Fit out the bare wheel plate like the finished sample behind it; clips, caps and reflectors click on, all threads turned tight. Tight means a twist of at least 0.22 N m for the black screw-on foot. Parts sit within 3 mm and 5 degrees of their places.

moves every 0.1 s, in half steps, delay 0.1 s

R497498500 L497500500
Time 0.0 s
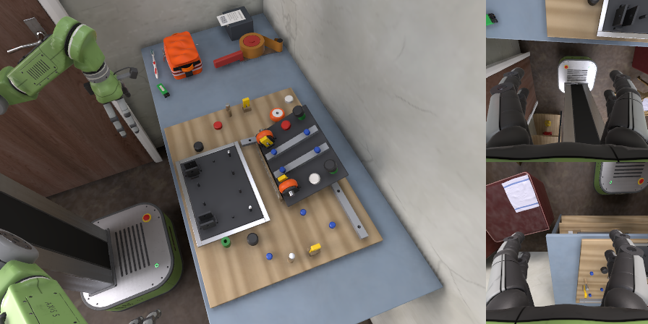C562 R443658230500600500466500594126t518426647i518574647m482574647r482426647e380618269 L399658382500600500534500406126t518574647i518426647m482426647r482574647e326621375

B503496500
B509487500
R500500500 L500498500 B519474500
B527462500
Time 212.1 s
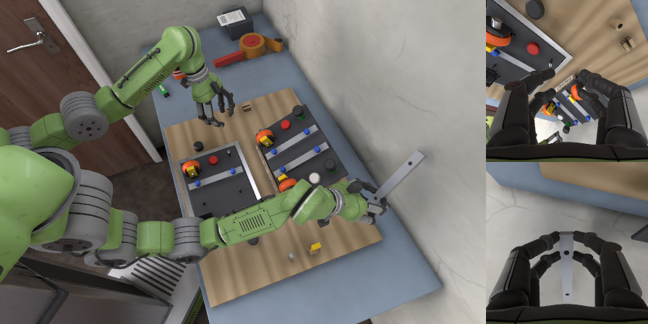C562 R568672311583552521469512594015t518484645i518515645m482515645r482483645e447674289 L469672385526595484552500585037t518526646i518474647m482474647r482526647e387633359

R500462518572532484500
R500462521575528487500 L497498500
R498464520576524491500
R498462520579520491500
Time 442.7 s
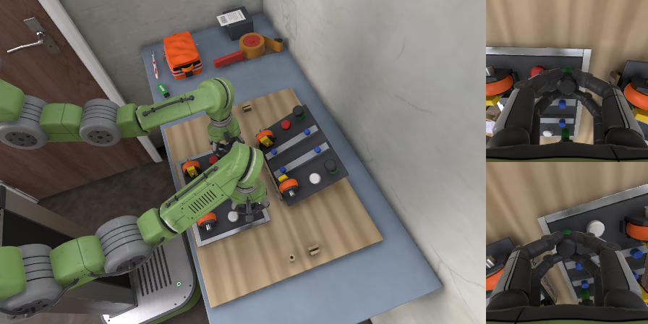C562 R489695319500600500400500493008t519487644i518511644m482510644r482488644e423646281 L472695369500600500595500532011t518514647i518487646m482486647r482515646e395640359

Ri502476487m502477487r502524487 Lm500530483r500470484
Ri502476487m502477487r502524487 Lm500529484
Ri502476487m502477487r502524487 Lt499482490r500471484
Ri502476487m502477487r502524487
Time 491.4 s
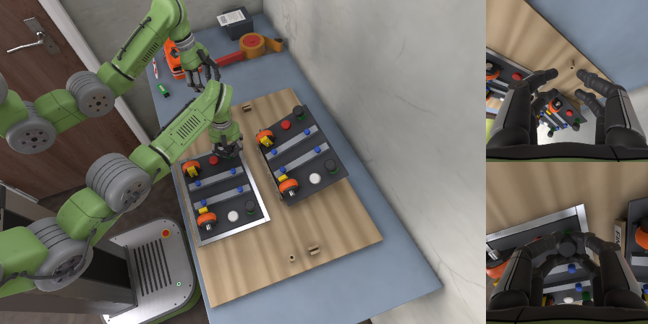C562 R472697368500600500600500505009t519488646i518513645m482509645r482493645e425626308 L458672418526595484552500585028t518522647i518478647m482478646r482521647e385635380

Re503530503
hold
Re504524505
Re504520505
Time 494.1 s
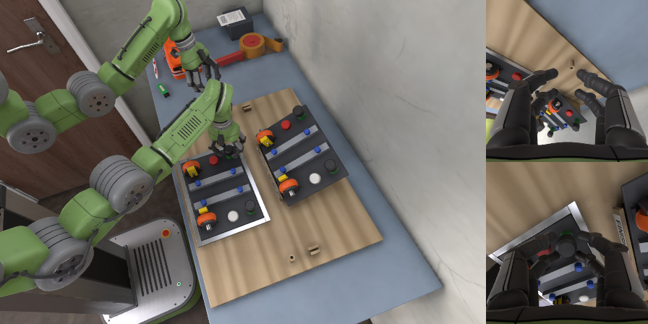C562 R472697369500600499599500483031t518476646i518524646m482521646r482478646e425629308 L458672418526595484552500585028t518522647i518478647m482478646r482521647e385635380

R499494496t500494500i500506500m500509500r500494500
R499482496i500506500m500508500r500495500
R497466497
R501456492500492500500t500497500i500504500m500504500r500497500
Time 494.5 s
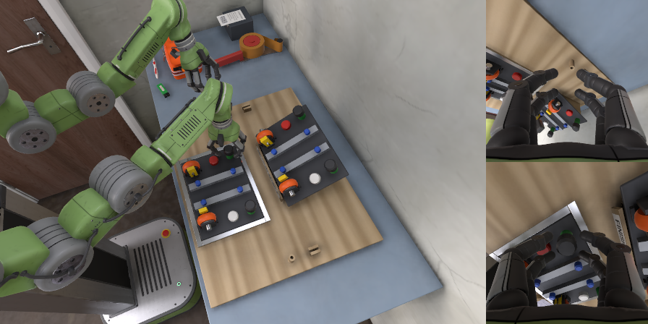C562 R472695368500600500599500483042t518471646i518529646m482529646r482471646e424628308 L458672418526595484552500585028t518522647i518478647m482478646r482521647e385635380

R506450476500478497500t500492500i500509500m500508500r500492500
R514456457498458494500t500488500i500513500m500512500r500487500
R520466436497436490500i500510500
R524476423495422488500
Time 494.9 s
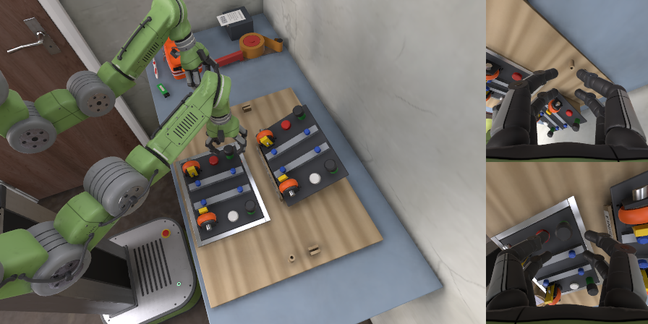C562 R474685363503600499600497504063t518460646i518539647m482539647r482461647e422627302 L458672418526595484552500585028t518522647i518478647m482478646r482521647e385635380

R529480413495418488500m500503500
R531482409495418488500
R533486405495418488500
R533486402495418488500
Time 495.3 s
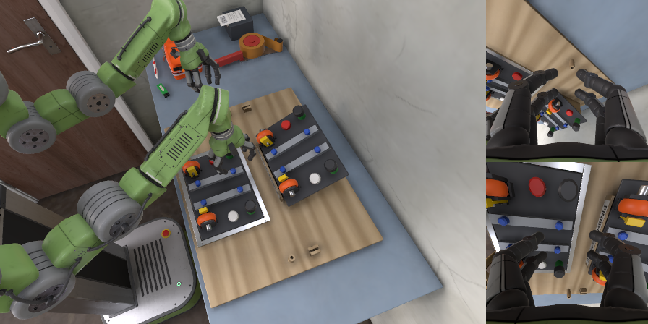C562 R480682348511599501585490551069t518457646i518542646m482543647r482457646e419633293 L458672418526595484552500585028t518522647i518478647m482478646r482521647e385635380

R534486401495418488500
R535486398495418488500
R535486398495418488500
R535486398496418485500
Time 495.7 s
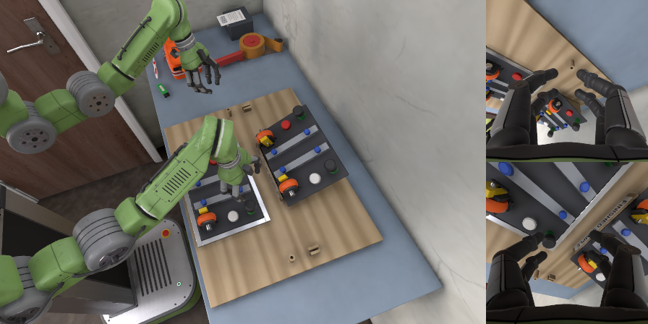C562 R487679328517598507542486590069t518457646i518542646m482543647r482457646e416639281 L458672418526595484552500585028t518522647i518478647m482478646r482521647e385635380

R536488397496418485500
R536488397495416488500
R536488397495416488500
R535488398494418487500
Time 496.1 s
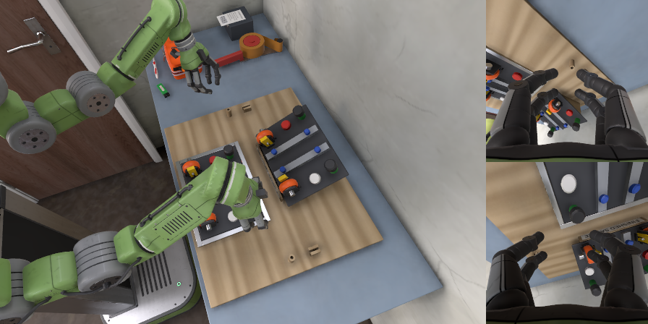C562 R494676308520597516485487598069t518457646i518542646m482543647r482457646e415644271 L458672418526595484552500585028t518522647i518478647m482478646r482521647e385635380

R536488400496418485500
R536486402496418485500
R534488404495418488500
R532488411495426488500
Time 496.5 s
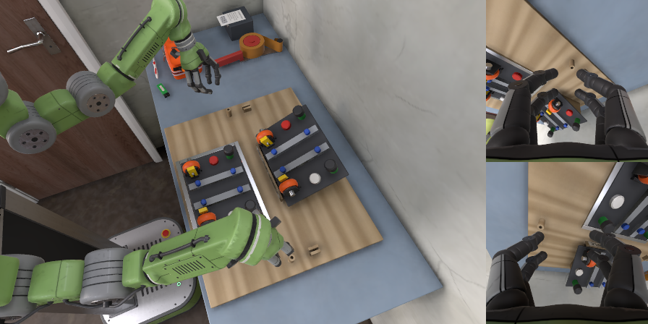C562 R502674288517595525432493573069t518457646i518542646m482543647r482457646e420644264 L458672418526595484552500585028t518522647i518478647m482478646r482521647e385635380

R529490419497440490500
R519492442496460493500
R507494471
R499498493499496498500
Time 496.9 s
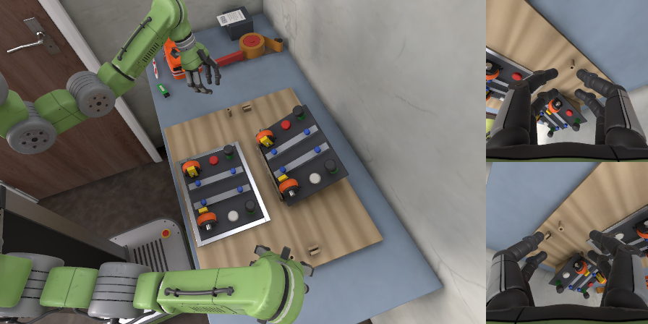C562 R507672272511595529407500538069t518457646i518542646m482543647r482457646e429641258 L458672418526595484552500585028t518522647i518478647m482478646r482521647e385635380

hold
hold
R498498501
hold
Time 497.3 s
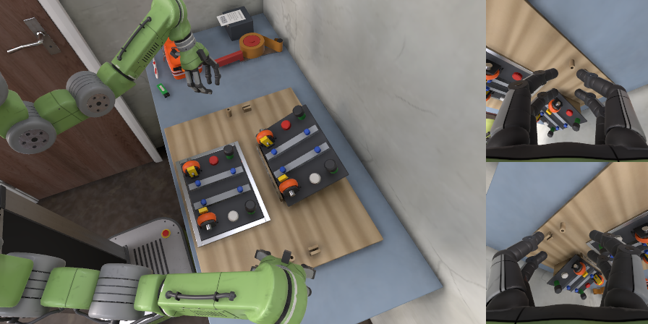C562 R508672271511595528407500536069t518457646i518542646m482543647r482457646e429641258 L458672418526595484552500585028t518522647i518478647m482478646r482521647e385635380

hold
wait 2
R497498503
hold
hold
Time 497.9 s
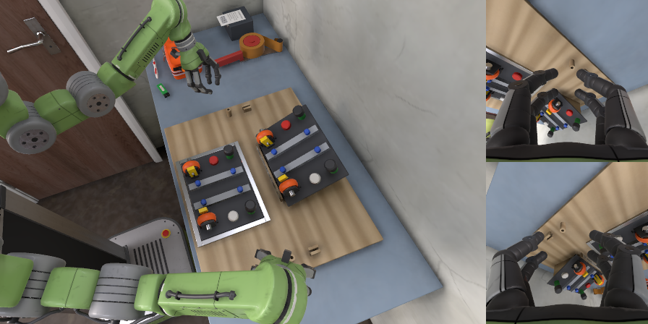C562 R508672271511595528407500536069t518457646i518542646m482543647r482457646e429641258 L458672418526595484552500585028t518522647i518478647m482478646r482521647e385635380

R497498500
hold
hold
hold
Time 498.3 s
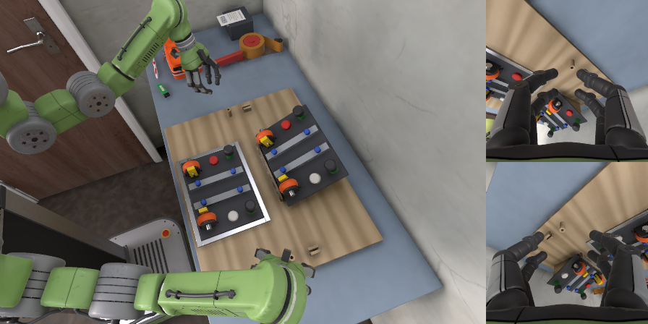C562 R507672271511595528407500536069t518457646i518542646m482543647r482457646e429641258 L458672418526595484552500585028t518522647i518478647m482478646r482521647e385635380

hold
hold
hold
hold
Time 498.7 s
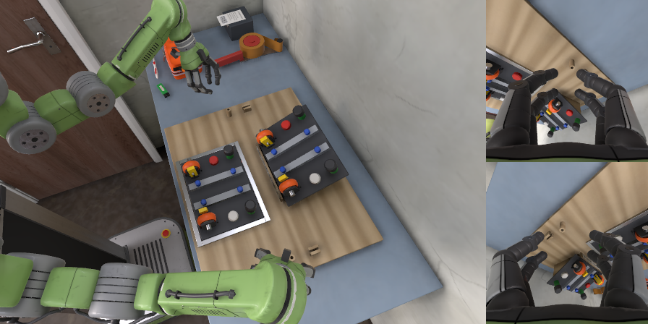C562 R507672271511595528407500536069t518457646i518542646m482543647r482457646e429641258 L458672418526595484552500585028t518522647i518478647m482478646r482521647e385635380

done
